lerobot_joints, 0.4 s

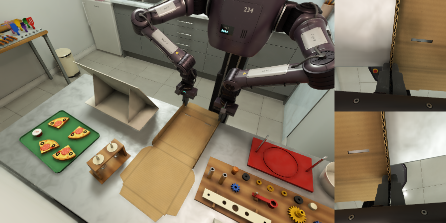R joints 78 36 -118 119 -63 -25 -11, 299 -125 32, 0 0 -100, 2 -100 0, 2. L joints 87 25 -128 119 -56 -21 1, 294 98 32, 0 0 -100, 4 -100 0, 2. Torso joints 858. Base. Camera 966 204 750, -56 -38 -73, -57 82 0
{"right_j1.pos": 78.1, "right_j2.pos": 35.7, "right_j3.pos": -118.2, "right_j4.pos": 119.1, "right_j5.pos": -62.8, "right_j6.pos": -25.3, "right_j7.pos": -11.5, "right_grip.pos": 2, "left_j1.pos": 86.5, "left_j2.pos": 24.6, "left_j3.pos": -127.6, "left_j4.pos": 118.7, "left_j5.pos": -55.8, "left_j6.pos": -20.9, "left_j7.pos": 0.9, "left_grip.pos": 2, "t1.pos": 857.6, "forward.pos": 0.0, "left.pos": 0.0, "turn_left.pos": 0.0}

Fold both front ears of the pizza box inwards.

{"right_j1.pos": 74.5, "right_j2.pos": 33.2, "right_j3.pos": -113.4, "right_j4.pos": 116.7, "right_j5.pos": -66.4, "right_j6.pos": -25.9, "right_j7.pos": 12.9, "right_grip.pos": 0, "left_j1.pos": 82.6, "left_j2.pos": 23.7, "left_j3.pos": -122.2, "left_j4.pos": 116.0, "left_j5.pos": -60.2, "left_j6.pos": -21.2, "left_j7.pos": 24.0, "left_grip.pos": 0, "t1.pos": 857.6, "forward.pos": 0.0, "left.pos": -0.1, "turn_left.pos": 0.0}
